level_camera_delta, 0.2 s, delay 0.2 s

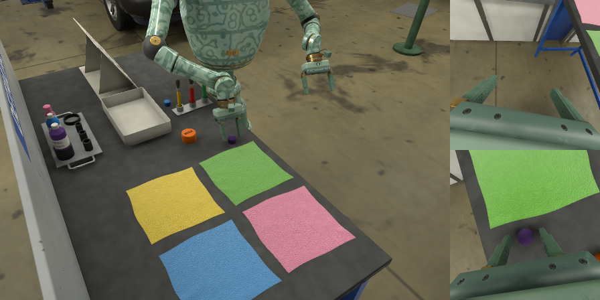R 33 854 1091, 17 92 -34, -90 0 -44, 58. L 417 776 1322, 17 77 -62, -96 0 -26, 110. Base. Camera 885, 0 65 76, 100 0 0

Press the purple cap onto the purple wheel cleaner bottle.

R500516499 L500500500 B500500500
